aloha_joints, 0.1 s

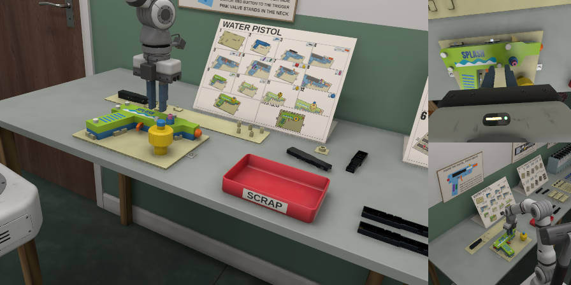R joints 14 15 117 0 46 -22, 489 -110 78, 2 0 -100, 13 -99 1, 22. Torso joints 384. Base. Camera -129 -692 397, 75 49 -44, 57 -82 8
[0.252, 0.261, 2.050, 0.002, 0.811, -0.380, 0.20, 0.384, 0.000, 0.000, 0.000]

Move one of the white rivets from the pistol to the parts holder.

[0.248, 0.287, 2.056, -0.005, 0.798, -0.372, 0.20, 0.384, 0.000, 0.000, 0.000]
